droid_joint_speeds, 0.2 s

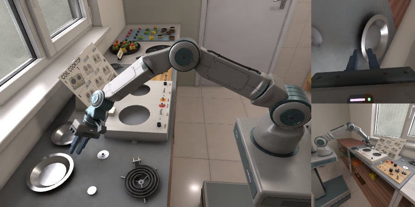R joints 12 60 16 68 44 32 3, 813 80 52, 48 52 -71, 49 52 70, 22. Torso joints 483. Base. Camera 422 572 668, 11 -79 -60, -99 -10 -4

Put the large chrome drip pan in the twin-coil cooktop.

[-0.01, 0.01, -0.01, -0.02, 0.00, 0.00, 0.01, 0.80, 0.000, 0.000, 0.000, 0.00]
